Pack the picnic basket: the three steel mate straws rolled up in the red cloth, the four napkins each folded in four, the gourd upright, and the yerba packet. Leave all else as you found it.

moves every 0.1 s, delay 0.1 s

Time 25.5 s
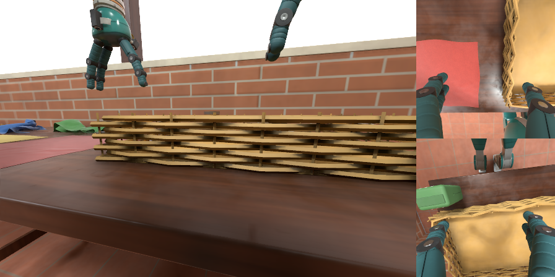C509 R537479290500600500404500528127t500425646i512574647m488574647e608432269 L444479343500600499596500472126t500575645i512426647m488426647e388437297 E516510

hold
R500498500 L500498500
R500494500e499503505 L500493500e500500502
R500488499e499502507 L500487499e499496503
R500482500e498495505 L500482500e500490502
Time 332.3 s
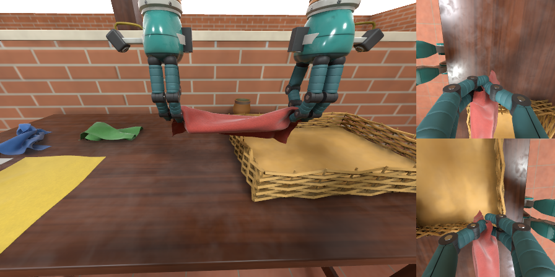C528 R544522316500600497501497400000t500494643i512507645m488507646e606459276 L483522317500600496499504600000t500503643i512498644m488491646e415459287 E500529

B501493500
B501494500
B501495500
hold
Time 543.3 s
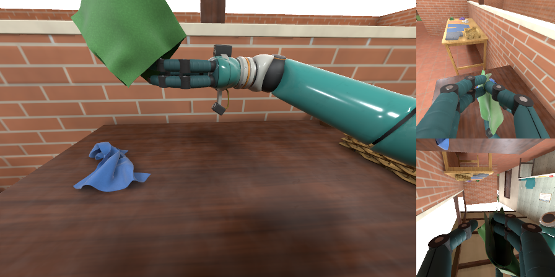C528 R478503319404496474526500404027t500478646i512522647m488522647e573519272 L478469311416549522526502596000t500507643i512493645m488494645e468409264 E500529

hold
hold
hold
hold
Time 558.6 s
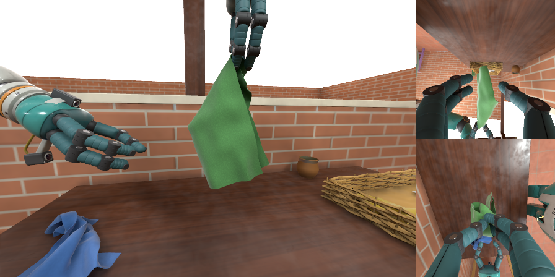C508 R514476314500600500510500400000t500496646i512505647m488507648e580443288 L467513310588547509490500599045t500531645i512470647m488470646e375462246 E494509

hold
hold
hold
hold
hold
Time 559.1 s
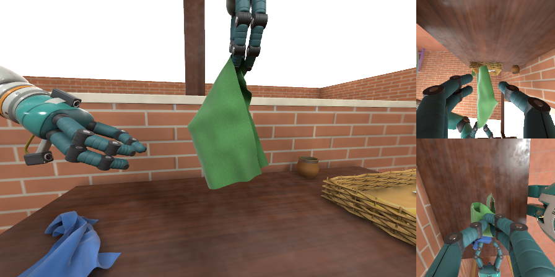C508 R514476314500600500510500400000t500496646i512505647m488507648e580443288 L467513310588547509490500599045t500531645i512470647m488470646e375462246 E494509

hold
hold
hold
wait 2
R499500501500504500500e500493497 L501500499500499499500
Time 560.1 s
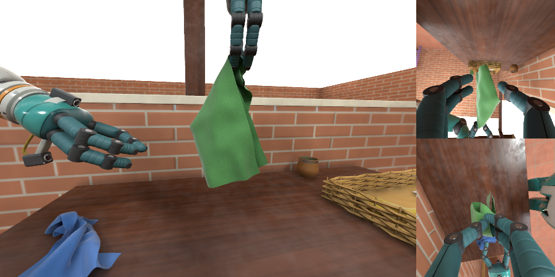C508 R514476315500600500494500400000t500496646i512505647m488507648e580438286 L468513310588546512486500599041t500529645i512471646m488471646e374462246 E494509

R497498502500519500500 L504498500501496499500t500499501
R497500502500519500500 L505499499501495499500t500497500i500502500m500502500
R498499502500520500500 L504498499500495499500t500499500
R498498502500519500500 L504497499500496499500t500501500
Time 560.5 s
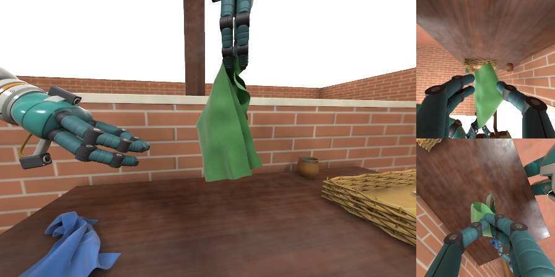C508 R513475315500600500465500406000t500496646i512505647m488507648e579436285 L470512309587545519479500598037t500527645i512473646m488473646e374462244 E494509

R498498502500519500500e497494497 L504497499500496498500t500499500i500499500m500499500
R498499502500519500500 L505498499500495498500t500496499i500502500m500502500
R498498501500519500500 L504498499501495499500t500499500i500501500m500501500
R498500502500520500500 L504498499500496499500t500497499i500503500m500503500
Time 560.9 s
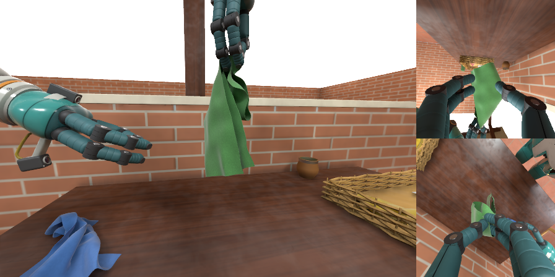C508 R512475316500600500439500421000t500497646i512506647m488507648e577434284 L472512309587543525472500596034t500525645i512474646m488474646e373462243 E494509

R498499502500519500500 L504497499500496499500t500502500i500501500m500500501
R497498502500519500500m500487494 L505498499500495499500
R497498502500519500500e496494498 L504498499501495499500
R498499501500519501500 L504498499501496499500
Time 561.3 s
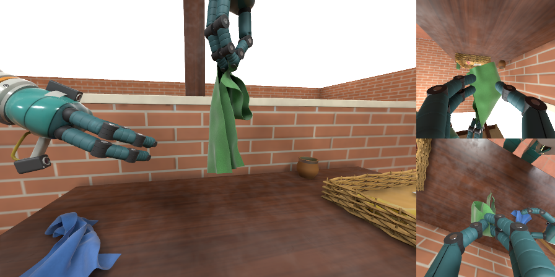C508 R511474317501600500418500442000t500497646i512506647m488507648e576433284 L473510309586541531466500594034t500526645i512476646m488474647e373461242 E494509

R498499501500519501500 L504498499500496499500
R498498502500519500500 L505497500500495499500
R498499502500519500500 L505497499501495499500
R498499502500519500500 L504498499501495499500
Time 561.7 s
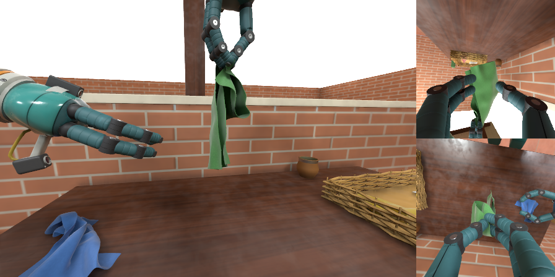C508 R510474318500600500405500468000t500497646i512506647m488507648e575431284 L475509309584540537459500591035t500526645i512476646m488474647e373459242 E494509

R498498502500520500500e496494497 L504498499500495499500
R498499502500519500500 L504498499500496499500
R497498501500519500500 L504497499501496499500
R498500502500519500500 L504499499500495499500
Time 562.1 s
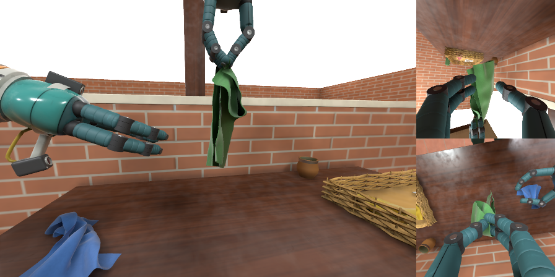C508 R509473319500600500400500498000t500497646i512506647m488506648e573429283 L477508309582538544453500588035t500526645i512476646m488474647e374458242 E494509

R498499502500519500500 L505498499500495499500
R498498502500519500500 L505497499501496499500
R498498501500519500500e496494497 L505498499501496499500
R498499501500519500500 L505498499501495499500
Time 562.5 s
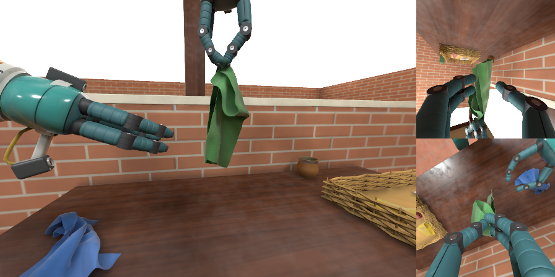C508 R508473320500600500404500527000t500497646i512506647m488506648e571428282 L479507308579536550447500585035t500526645i512476646m488474647e374456243 E494509

R498499502500520501500 L504498499500495500500
R497499502500520501500 L504498500500495500500
R497498502500519500500 L504497500501495499500
R498498502500519500500 L505498499501496499500
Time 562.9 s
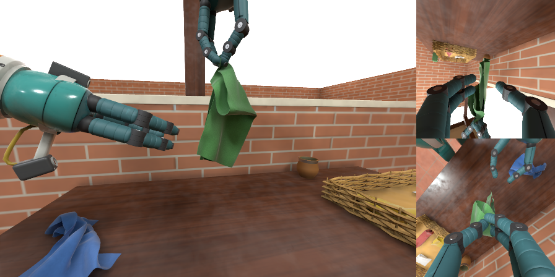C508 R507472320500600500416500555000t500497646i512506647m488506648e570427282 L481506308575536556440500580035t500526645i512476646m488474647e376454245 E494509

R498499502500518500500 L504498499501496499500
R498499502500515500500e496495497 L503498499500496499500
R499499501500511500500 L503499499500497500500
R500499500500506500500
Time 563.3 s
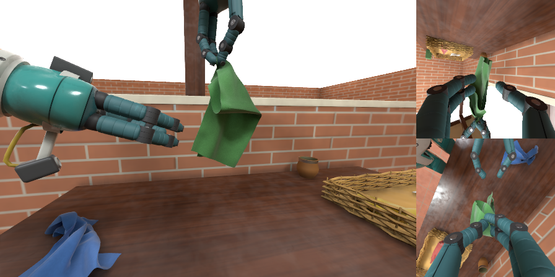C508 R506471321500600500432500574000t500497646i512506647m488506648e568425281 L483505308572534560436500577035t500526645i512475646m488474647e377454247 E494509

R500500500
hold
hold
hold
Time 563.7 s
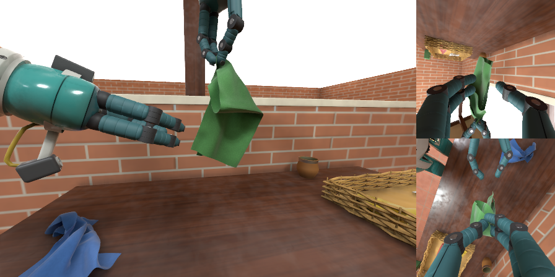C508 R506471321500600500435500576000t500497646i512506647m488506648e568424281 L483505308572534561435500576035t500526645i512475646m488474647e378453247 E494509

hold
hold
hold
hold
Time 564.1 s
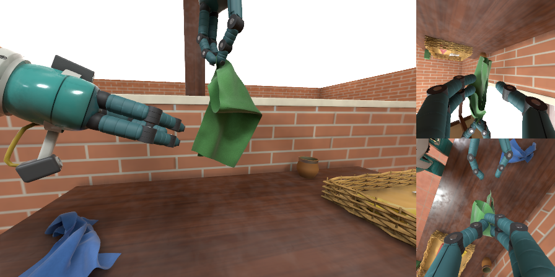C508 R506471321500600500435500576000t500497646i512506647m488506648e568425281 L483505308572534561435500576035t500526645i512475646m488474647e378453247 E494509

hold
hold
hold
hold
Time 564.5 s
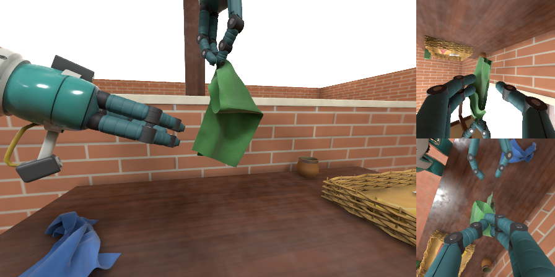C508 R506471321500600500435500576000t500497646i512506647m488506648e568425281 L483505308572534561435500576035t500526645i512475646m488474647e378453247 E494509

hold
hold
hold
hold
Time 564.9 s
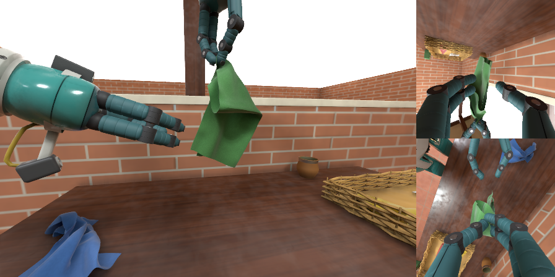C508 R506471321500600500435500576000t500497646i512506647m488506648e568425281 L483505308572534561435500576035t500526645i512475646m488474647e378453247 E494509

hold
hold
hold
hold
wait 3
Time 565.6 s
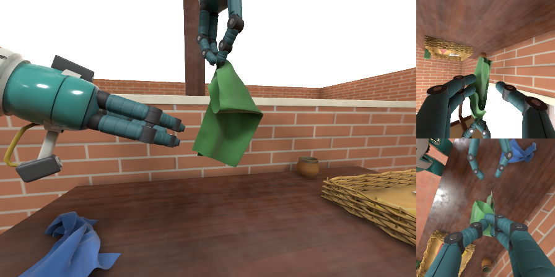C508 R506471321500600500435500576000t500497646i512506647m488506648e568425281 L483505308572534561435500576035t500526645i512475646m488474647e378453247 E494509

hold
hold
hold
hold
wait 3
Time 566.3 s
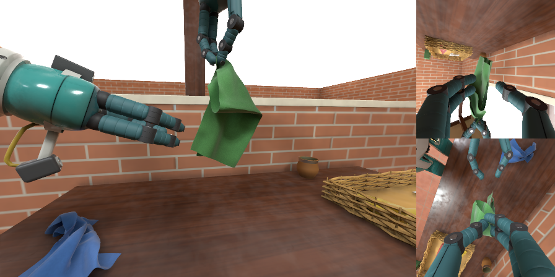C508 R506471321500600500435500576000t500497646i512506647m488506648e568425281 L483505308572534561435500576035t500526645i512475646m488474647e378453247 E494509

hold
hold
hold
hold
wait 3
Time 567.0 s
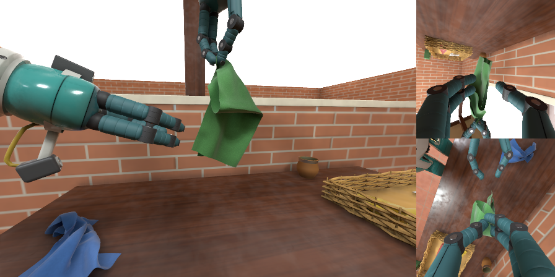C508 R506471321500600500435500576000t500497646i512506647m488506648e568425281 L483505308572534561435500576035t500526645i512475646m488474647e378453247 E494509

hold
L502501503m500501499
L505503507t500498500i500501500m500503499
L508506511t500494499i500504499m500506498
L510508514t500500501i500500501m500501500
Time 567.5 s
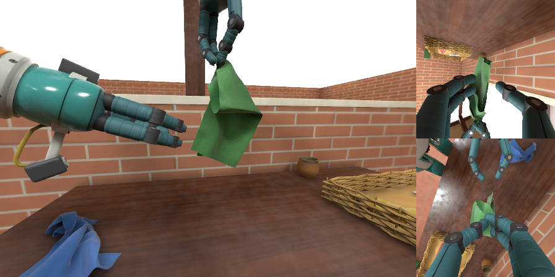C508 R506471321500600500435500576000t500497646i512506647m488506648e568425281 L484506309572534561435500576034t500526645i512476646m488476646e379454249 E494509

L511508515t500497500i500503500m500503500
L512507514t500499501i500502501m500501501
L513507513t500498500i500502500m500501500
L513507512t500494498i500505499m500504499
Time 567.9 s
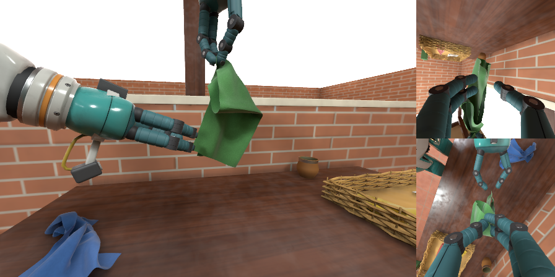C508 R506471321500600500435500576000t500497646i512506647m488506648e568425281 L489509316572534561435500576027t500523645i512478646m488479646e384457256 E494509

L511506509t500498500i500502500m500501500
L508504506t500495499i500504499m500504499
L504502503t500500501i500501500m500500501
L501500501t500495499i500505499m500504499
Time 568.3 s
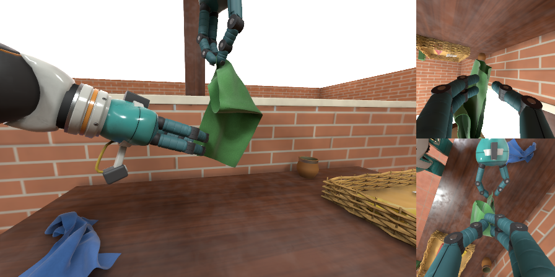C508 R506471321500600500435500576000t500497646i512506647m488506648e568425281 L494512320572534561435500576021t500519645i512482646m488481646e388459262 E494509

Lt500502501i500499501m500499501
hold
hold
Lt500496500i500505500m500504500
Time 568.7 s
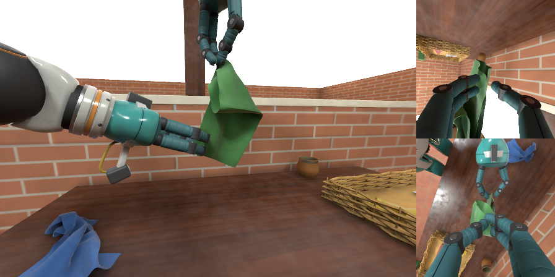C508 R506471321500600500435500576000t500497646i512506647m488506648e568425281 L494512320572534561435500576020t500519645i512482647m488482647e388459262 E494509

Lm500505500
Lt500495500i500506500m500505500
Lt500496500i500505500m500505500
Lt500496500i500505500m500505500
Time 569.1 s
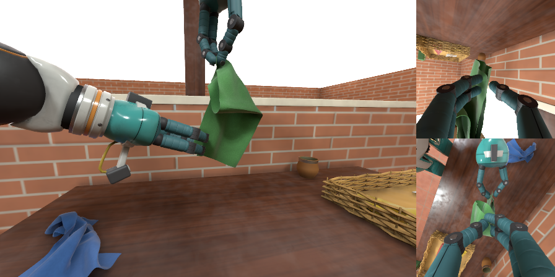C508 R506471321500600500435500576000t500497646i512506647m488506648e568425281 L494512320572534561435500576011t500514645i512487647m488486647e388459262 E494509

Lt500496500i500506500m500505500
Lt500496500i500506500m500505500
Lt500496500m500505500
Lt500496500i500506500m500505500
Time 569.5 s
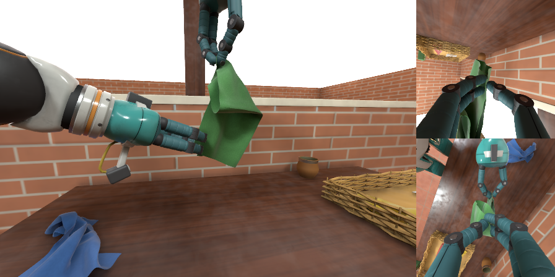C508 R506471321500600500435500576000t500497646i512506647m488506648e568425281 L494512320572534561435500576000t500509645i512494647m488492647e388459262 E494509

Lt500496500i500505500m500506500
Lt500495500m500506500
Lt500494500i500504499
Lt500495498i500506498m500505498
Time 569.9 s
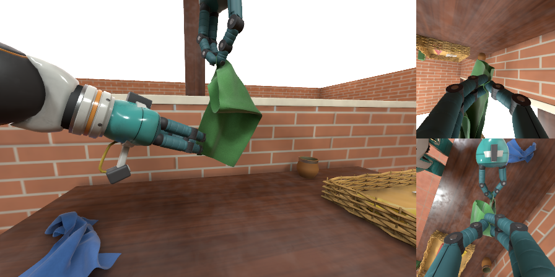C508 R506471321500600500435500576000t500497646i512506647m488506648e568425281 L494512320572534561435500576000t500508647i512496648m488495648e388459262 E494509

Lt500488494i500511495m500511495
Lt500482490i500516492m500516492
Lt500481490i500516492m500516492
hold
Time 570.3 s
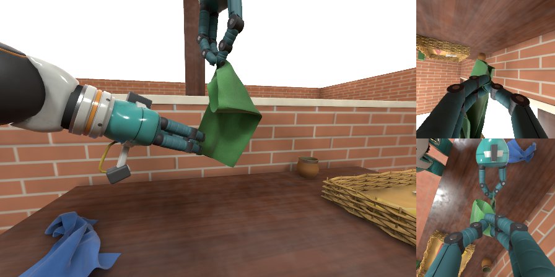C508 R506471321500600500435500576000t500497646i512506647m488506648e568425281 L494512320572534561435500576000t500506646i512499647m488497647e388459262 E494509

hold
hold
hold
L499501500
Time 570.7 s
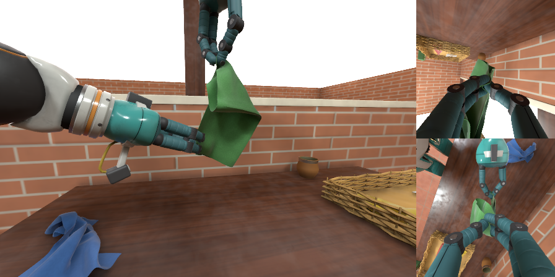C508 R506471321500600500435500576000t500497646i512506647m488506648e568425281 L494512320572534561435500576000t500506646i512499647m488498647e388459262 E494509

L497502499
L496503498
L496503498
L496504498
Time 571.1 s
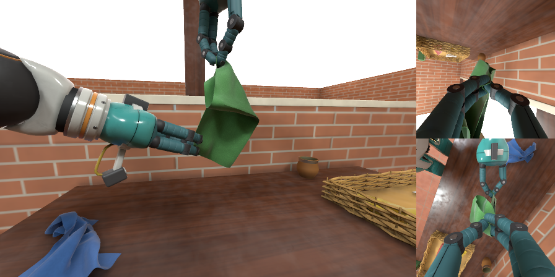C508 R506471321500600500435500576000t500497646i512506647m488506648e568425281 L493513319572534561435500576000t500505646i512499647m488498647e387460261 E494509

L496504497
L496503497
L496503498
L496504498
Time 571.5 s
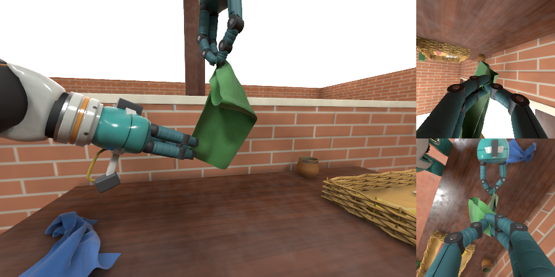C508 R506471321500600500435500576000t500497646i512506647m488506648e568425281 L491514318572534561435500576000t500505646i512499647m488498647e386461260 E494509

L496504498
L496503498
L496503498e498501497
L496504498e498501497
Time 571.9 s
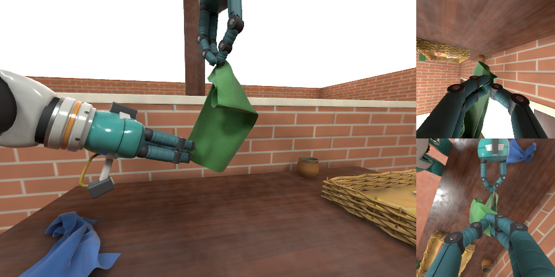C508 R506472321500600499435500576000t500497646i512506647m488506648e568425281 L489515318572534561435500576000t500505646i512499647m488498647e384463258 E494509

L496504498e497503497
L496504498e496504497
L496504498e496503497
L496503498e497502497
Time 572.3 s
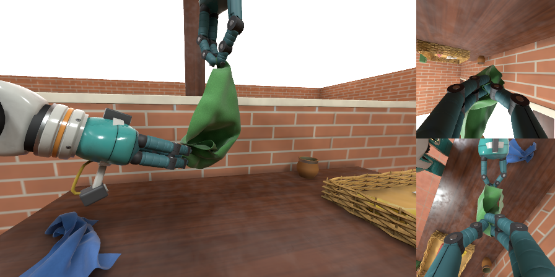C508 R506472321500600499435500576000t500497646i512506647m488506648e568425281 L487517317572534561435500576000t500505646i512499647m488498647e383464257 E494509

L496503498e497503497
L496503498e496503497
L496503498e497503496
L496503498e497503496
